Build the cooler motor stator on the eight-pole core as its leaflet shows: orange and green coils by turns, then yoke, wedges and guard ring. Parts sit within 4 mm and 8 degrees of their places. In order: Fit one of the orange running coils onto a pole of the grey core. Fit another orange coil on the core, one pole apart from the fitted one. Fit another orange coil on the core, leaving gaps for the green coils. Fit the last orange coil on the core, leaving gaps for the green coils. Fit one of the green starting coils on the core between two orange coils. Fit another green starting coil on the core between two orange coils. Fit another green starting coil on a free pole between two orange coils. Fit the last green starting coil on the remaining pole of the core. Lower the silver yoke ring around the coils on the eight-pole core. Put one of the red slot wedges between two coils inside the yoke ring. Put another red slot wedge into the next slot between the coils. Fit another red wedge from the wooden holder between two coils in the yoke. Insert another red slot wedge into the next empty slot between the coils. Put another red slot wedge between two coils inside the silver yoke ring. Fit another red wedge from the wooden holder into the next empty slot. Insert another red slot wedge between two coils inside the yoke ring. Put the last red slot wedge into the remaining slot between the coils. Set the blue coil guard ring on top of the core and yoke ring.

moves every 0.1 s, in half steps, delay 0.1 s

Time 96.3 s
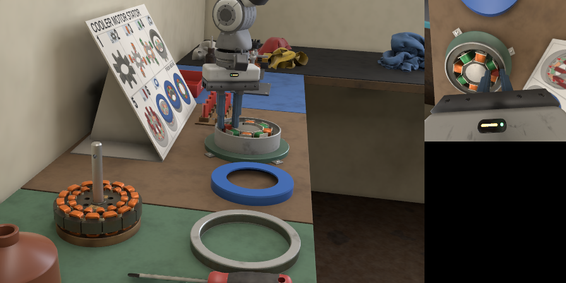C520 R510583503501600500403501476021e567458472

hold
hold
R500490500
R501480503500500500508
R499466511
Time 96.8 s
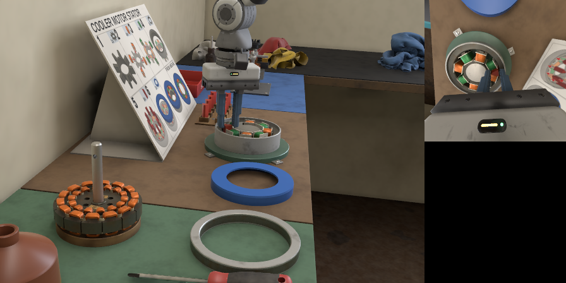C520 R510581503501600500403501476021e568458471

R497462519500508500500
R495472518500534500500
R495488513500566500500
R494498515500590500500
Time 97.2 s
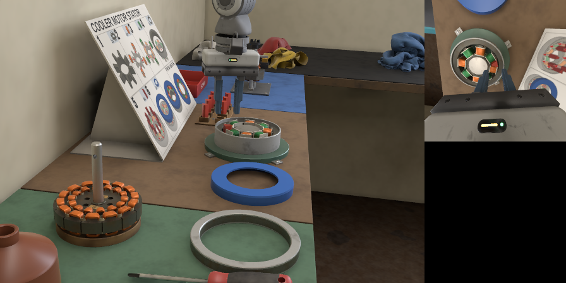C520 R509576506501600499400501498029e569456472

R493500521499604502500
R494500528499610502500
R493502533500610500500
R491502534500610500500
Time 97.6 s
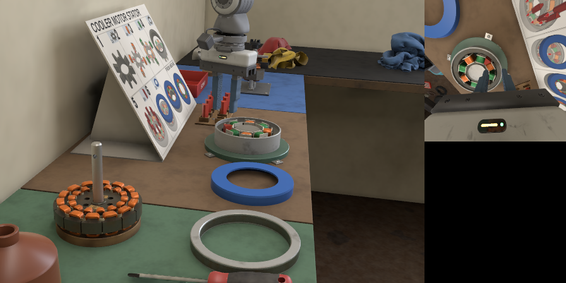C520 R507576511500600499424500566029e569458474

R491502534500610500500
R491502534500612500500
R491502534500612500500
R491502534500612500500
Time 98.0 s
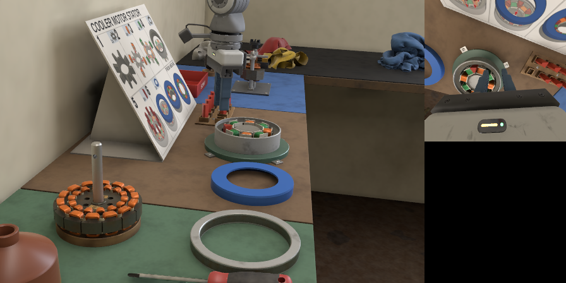C520 R505576518500600500491500600029e567461478

R492502532500610500500
R493502533500610500500
R491502534500610500500
R491500534499612502500
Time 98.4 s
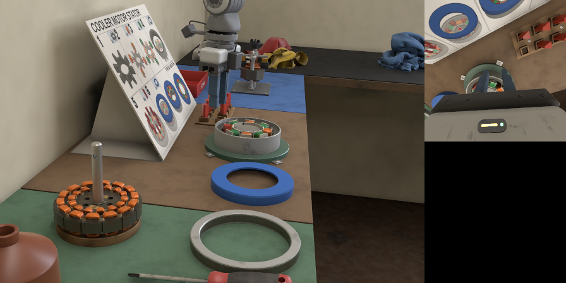C520 R504577525500600500562500578029e566465481

R491502534499612502500
R491502534500612500500
R491502534500610500500
R492502532500610500500
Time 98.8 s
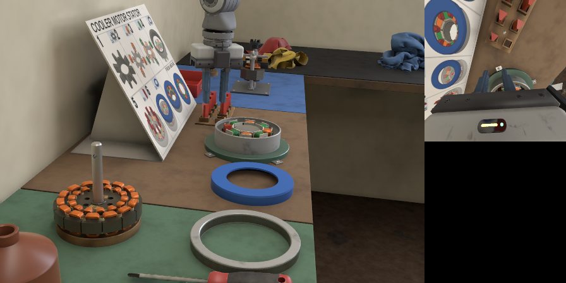C520 R502577531500600500599500513029e565469485

R492502532499610502500
R492502532500612500500
R491502534500612500500
R491502534500612500500
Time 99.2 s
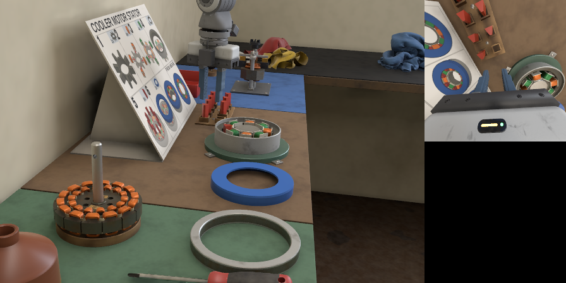C520 R500578538501600500580500440029e564474488

R493502535499610502500
R491502534499610502500
R492502532500608500500
R492502527500592500500
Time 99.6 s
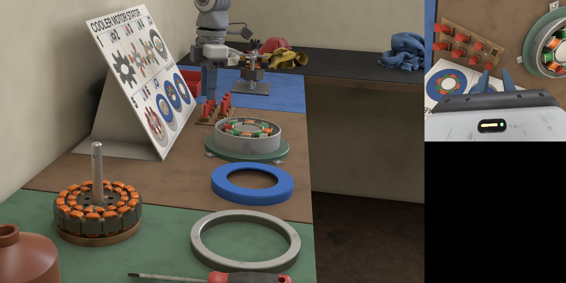C520 R498578544500600499517499401029e563479492

R495502522502570501500
R498508512502540501500
R500514504500516500500
R500514500
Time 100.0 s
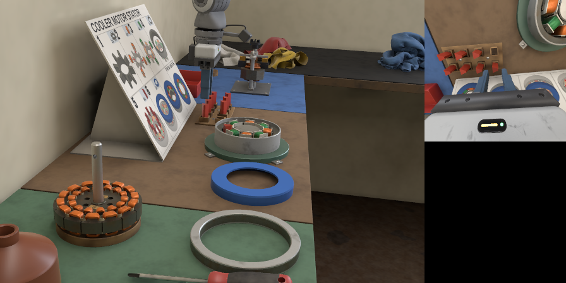C520 R497580548500600500484500401029e562482494

R500506500500500500500
hold
hold
hold
R498508499
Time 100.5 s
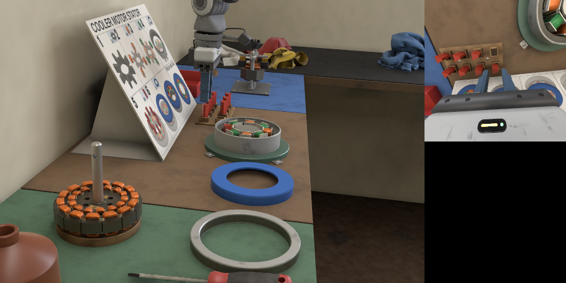C520 R497581548500600500484500401029e562482494

R498516499500502500500
R498522499
R500518500500500500479
R500512500
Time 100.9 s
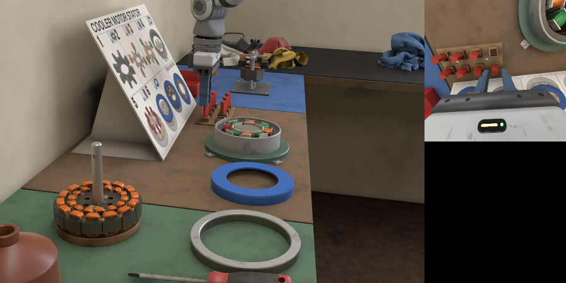C520 R497584547500600500483500401028e561484494

hold
hold
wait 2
R502496501
R502486501
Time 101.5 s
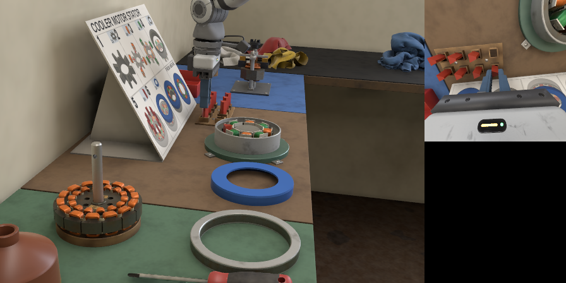C520 R497585547500600500483500401014e561485495

R500470500
R500448500
R501430498
R504430489
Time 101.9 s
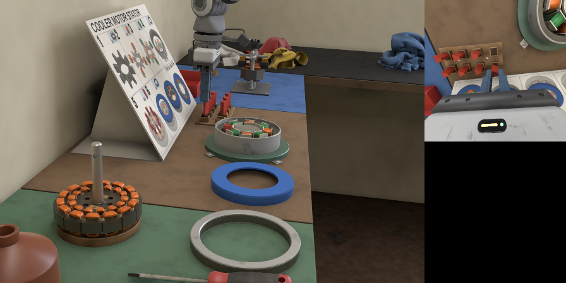C520 R497578548500600500483500401014e563480493

R506444481500496500500
R508468477500476500500
R507486479500450500500
R512498470500430500500
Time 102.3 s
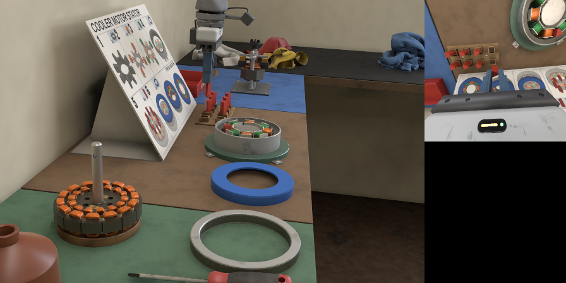C520 R498568544500600500494500400014e565473490

R515498456500420500500
R519496440500408500500
R521494432500400500500
R522496430501394498500
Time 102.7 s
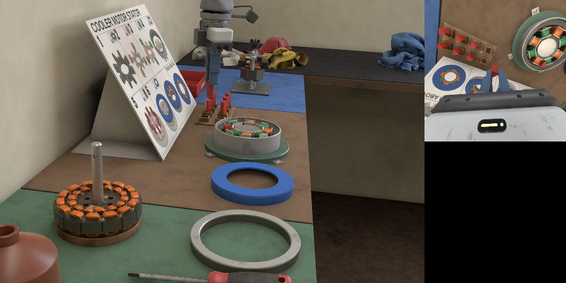C520 R501568535499600500550500413014e568465484

R524496431501394498500
R524496431498394499500
R524496431498394499500
R524498431498394499500
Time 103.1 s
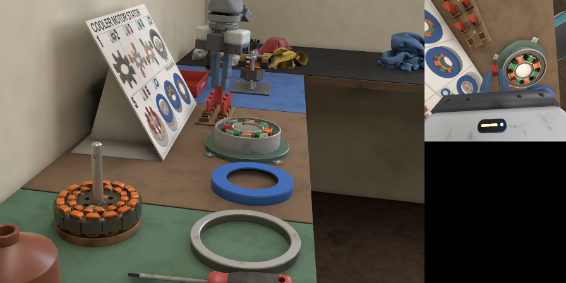C520 R506567521500600500595500469014e571457476

R523498433500394500500
R523496433500394500500
R523496433500394500500
R519496440500402500500
